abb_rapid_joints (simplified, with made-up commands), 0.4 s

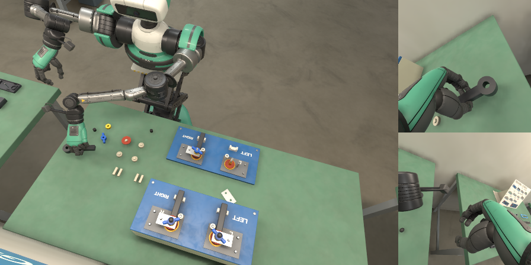R joints 142 69 -99 126 -98 102 -99, 438 -264 261, 1 0 -100, 86 -50 1, 29, tips 15 25 125, 24 69 126, 6 68 125, -10 40 66, -21 39 60. L joints 98 -11 -90 52 52 -84 85, 617 -126 61, 0 -1 -100, -94 -33 1, 17, tips 15 -30 124, 24 -61 126, 6 -62 125, -10 -40 59, -21 -40 53. Torso joints 207. Base. Camera 949 428 990, -52 -7 -85, -27 96 8
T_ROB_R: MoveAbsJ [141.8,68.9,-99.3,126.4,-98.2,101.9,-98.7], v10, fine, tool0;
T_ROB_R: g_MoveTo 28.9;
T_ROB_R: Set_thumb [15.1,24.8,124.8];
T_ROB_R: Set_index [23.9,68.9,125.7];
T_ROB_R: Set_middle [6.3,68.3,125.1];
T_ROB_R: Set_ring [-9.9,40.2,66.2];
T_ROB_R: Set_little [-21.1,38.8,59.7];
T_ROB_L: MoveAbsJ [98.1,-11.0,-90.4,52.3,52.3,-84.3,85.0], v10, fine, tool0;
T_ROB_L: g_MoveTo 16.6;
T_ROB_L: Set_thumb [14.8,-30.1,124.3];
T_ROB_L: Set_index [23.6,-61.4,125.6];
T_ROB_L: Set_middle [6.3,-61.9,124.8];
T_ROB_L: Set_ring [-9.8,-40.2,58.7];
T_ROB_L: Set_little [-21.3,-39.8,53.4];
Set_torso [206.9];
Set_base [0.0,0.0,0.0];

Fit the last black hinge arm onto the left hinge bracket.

T_ROB_R: MoveAbsJ [141.9,68.8,-99.2,126.4,-98.1,102.0,-98.8], v10, fine, tool0;
T_ROB_R: g_MoveTo 28.8;
T_ROB_R: Set_thumb [15.0,24.9,124.8];
T_ROB_R: Set_index [23.9,69.0,125.7];
T_ROB_R: Set_middle [6.2,68.1,125.0];
T_ROB_R: Set_ring [-10.0,40.2,65.8];
T_ROB_R: Set_little [-20.9,39.2,59.6];
T_ROB_L: MoveAbsJ [105.4,-5.1,-87.0,70.5,57.8,-96.0,91.9], v300, fine, tool0;
T_ROB_L: g_MoveTo 1.9;
T_ROB_L: Set_thumb [17.2,-52.6,116.5];
T_ROB_L: Set_index [21.7,-48.9,121.4];
T_ROB_L: Set_middle [6.1,-52.9,120.8];
T_ROB_L: Set_ring [-9.9,-41.0,57.2];
T_ROB_L: Set_little [-21.6,-41.4,50.8];
Set_torso [206.0];
Set_base [-0.2,0.2,0.0];
